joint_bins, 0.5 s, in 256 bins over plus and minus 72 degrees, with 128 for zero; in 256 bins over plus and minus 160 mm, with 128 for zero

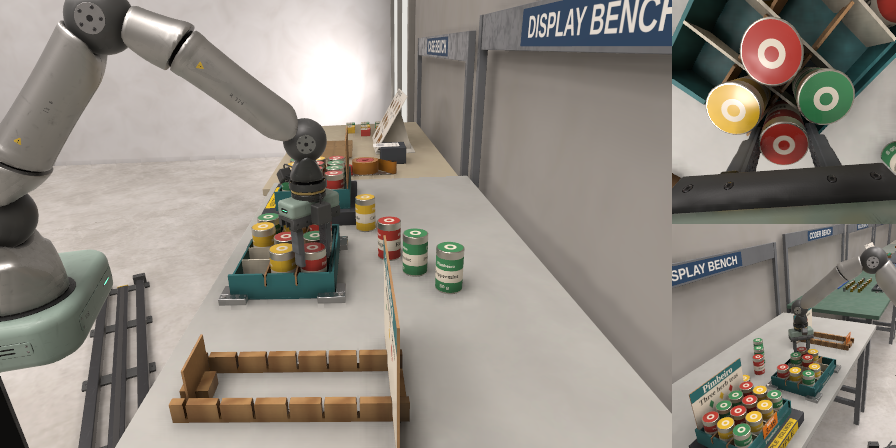R joints 5 33 0 98 0 49 -124, 573 -48 76, 0 0 -100, 88 48 0, 51. Torso joints 479. Base. Camera 467 -835 449, 18 91 -36, 98 -21 -5

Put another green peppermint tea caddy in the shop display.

128 128 128 128 128 128 128 152 128 128 128 128
